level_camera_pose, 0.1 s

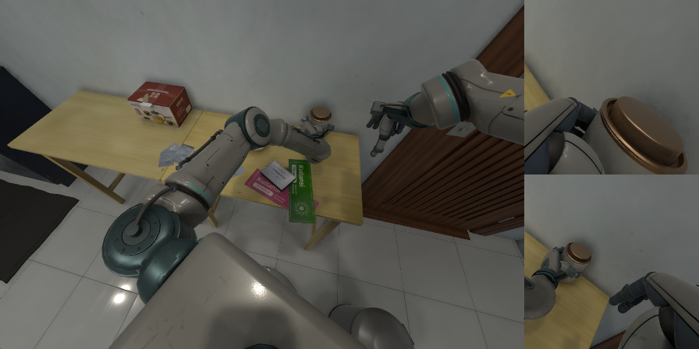R 296 359 350, 0 100 0, 27 0 96, 87, tips 15 -3 122, 24 98 121, 6 99 123, -9 32 78, -18 32 71. L 248 580 650, 63 35 70, 74 0 -67, 91, tips 15 6 122, 21 -104 119, 4 -96 123, -12 -96 119, -28 -96 101. Camera 1371, 0 84 54, 100 0 0
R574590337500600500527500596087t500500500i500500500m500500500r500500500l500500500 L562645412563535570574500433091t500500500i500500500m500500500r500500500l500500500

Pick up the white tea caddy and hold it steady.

R574590337500600500527500596086r500500499l501500501 L562645412563535570575500433071t503440489i499531504m500517499r500504501l500501500
